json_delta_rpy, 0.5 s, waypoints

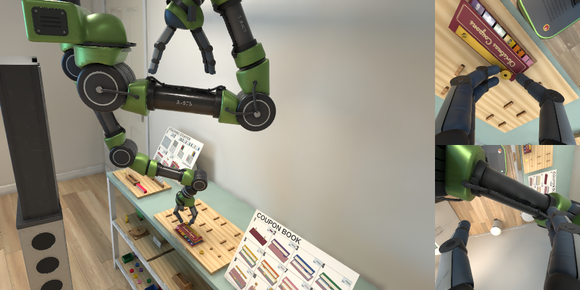R 233 -344 1628, 0 0 -100, 100 0 0, 126, tips 0 -75 146, 12 74 147, -12 74 147. L 448 58 869, 5 -3 -100, -74 67 -6, 27, tips 0 22 146, 12 -21 146, -12 -22 147. Base. Camera -65 -999 1707, 50 79 -35, 86 -51 6

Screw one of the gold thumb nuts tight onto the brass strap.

{"right": {"position": {"x": -0.2, "y": 0.2, "z": 0.0}}, "left": {"position": {"x": -0.7, "y": -4.2, "z": -1.0}, "rotation": {"roll": 0.0, "pitch": 0.8, "yaw": 70.6}, "thumb": {"thumb_x": 0.0, "thumb_y": 0.5, "thumb_z": 0.2}, "index": {"index_x": 0.0, "index_y": 0.7, "index_z": 0.1}, "middle": {"middle_x": 0.0, "middle_y": 0.4, "middle_z": -0.8}}, "base": {"forward": 0.0, "left": -0.1, "turn_left": 0.0}}
